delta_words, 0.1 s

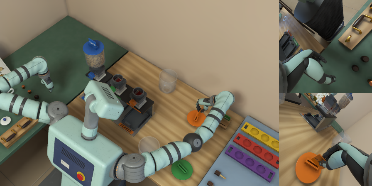R 328 1383 905, -5 100 -2, -81 -3 59, 0, tips 13 33 104, 18 45 105, 3 45 105. L -542 1355 1050, -40 84 37, -66 -54 52, 31, tips 13 -9 104, 12 -69 105, 5 -37 62. Base. Camera 1478, -1 80 60, 100 1 0

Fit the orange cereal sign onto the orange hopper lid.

R left 9 down 11 away 3 ccw 9 close 1t501507498i500496498m500497499 L right 0 open 1t500500500i500500500m500500499 B500500500
